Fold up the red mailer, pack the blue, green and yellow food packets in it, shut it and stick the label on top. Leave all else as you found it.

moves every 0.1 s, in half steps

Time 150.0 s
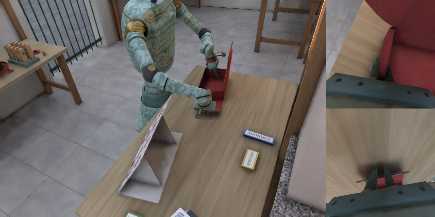C540 R533737517514589544405500531019e462667520 L567739608536593490468502405009e552695686

R514468541530500490500
R515466545528500492500
R517490545520500495500
R514516543
R517502545500498500500
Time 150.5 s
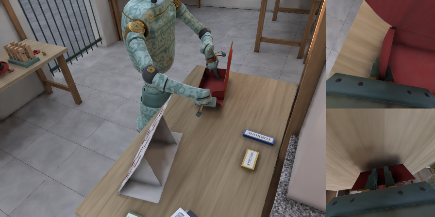C540 R536733528520578559405500531019e461669521 L567739608536593490468502405009e552695686

R514474537494500498500e485480487
R509474524494500498500
hold
hold
hold
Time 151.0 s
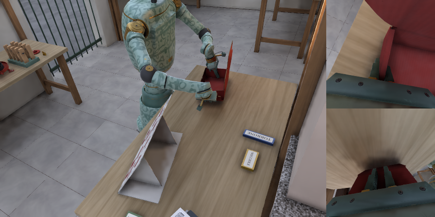C540 R538729533520580556405502531019e459666519 L567739608536593490468502405009e552695686

hold
hold
R471488524492500492540
R439476549483502485540
R429476560483502477540
R441486561485502475540
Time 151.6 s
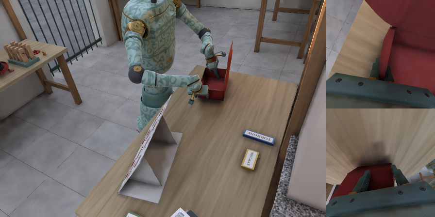C540 R528725541529583548406514532059e442663515 L567739608536593490468502405009e552695686

R468494568480502471540
R494498572476502467536
R524496565474504465500
R547492549474504467500
R560490539477506477485
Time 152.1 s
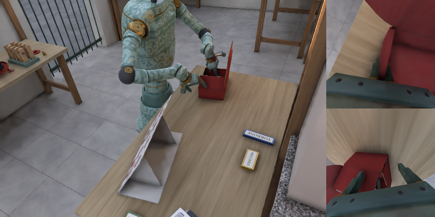C540 R528723558554579528416547528095e433664516 L567739608536593490468502405009e552695686

R562492533477510487500
R550502535478512507500
R534514538477516527496
R522522531478516541500
R515526521481514549497
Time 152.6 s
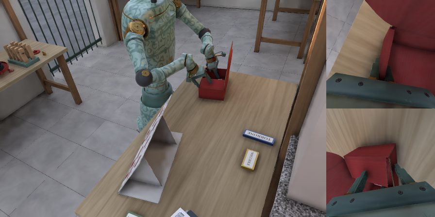C540 R538724568546589505414543529076e455672521 L567739608536593490469502405009e552695686

R509528510483510553500
R504530504483504551524
R490526493484488543500
R475520481490468537534
R472518467494450528500
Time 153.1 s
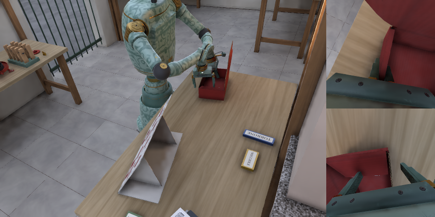C540 R537730569508599493402510520109e475669528 L567739608536593490469502405009e552695686

R478518457497442520500
R487516455499440512500
R498512456500440508500
R506510458500440504500
R512510461500442502481
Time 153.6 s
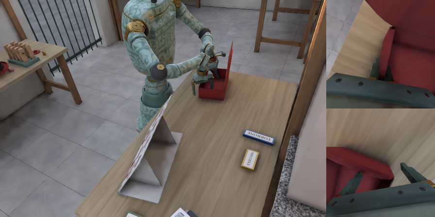C540 R534733558502600493406499465108e471670525 L567739608536593490469502405009e552695686

R520512467498444494500
R531512474493444482470
R537510482489444475500
R537508488485448475482
R540506496485452477500
